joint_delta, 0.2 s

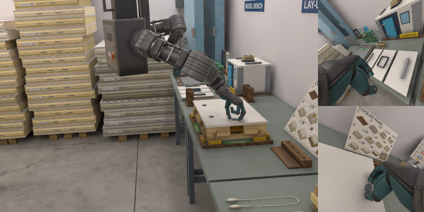R joints 53 75 -84 128 28 -84 111, 418 -359 126, -1 0 -100, 68 -73 0, 31, tips 15 24 125, 23 71 125, 7 70 125, -10 40 66. L joints 103 -22 125 114 -45 -40 -79, 477 503 175, 1 0 -100, -77 -64 -1, 30, tips 15 -24 124, 21 -69 125, 4 -69 125, -13 -69 122. Torso joints 449. Base. Camera -388 -1622 657, 30 91 -30, 94 -33 -6

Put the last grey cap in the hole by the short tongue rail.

R504505506511508491497493t500505500i500495500m500495500r501500500 Lt500500500i500499500m500500500r500500500 B500500500
